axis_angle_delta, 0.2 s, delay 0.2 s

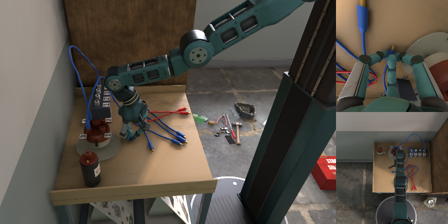R 553 -97 20, 15 -4 -99, 96 -22 16, 10, tips 0 -18 154, 7 4 148, 12 -7 130. Base. Camera 659 632 705, -26 -74 -62, -96 29 5

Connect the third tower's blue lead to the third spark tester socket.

position: 0.0 0.0 0.0; gripper: 0.8; thumb: 0.0 2.9 -1.6; index: -1.8 -1.0 -1.4; middle: 0.0 0.0 0.0
base: 0.0 0.0 0.0
